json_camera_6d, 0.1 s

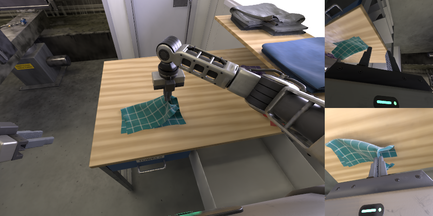R 21 -44 569, 0 62 78, 98 -14 11, 2. L -364 90 415, 24 10 97, -91 -33 25, 40. Base. Head -9 52. Camera 1348, 0 -62 -78
{"right": {"position": [0.021, -0.044, 0.569], "rotation": [-0.178, -0.771, 0.611, 0.984, -0.141, 0.109], "gripper": 0.002}, "left": {"position": [-0.364, 0.090, 0.415], "rotation": [-0.343, 0.939, -0.010, -0.909, -0.329, 0.255], "gripper": 0.040}, "base": [0.000, 0.000, 0.000], "head": [-0.152, 0.902]}

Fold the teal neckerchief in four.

{"right": {"position": [0.031, -0.033, 0.586], "rotation": [-0.178, -0.771, 0.611, 0.984, -0.141, 0.108], "gripper": 0.000}, "left": {"position": [-0.364, 0.090, 0.416], "rotation": [-0.343, 0.939, -0.010, -0.909, -0.329, 0.255], "gripper": 0.040}, "base": [0.000, 0.000, 0.000], "head": [-0.153, 0.902]}
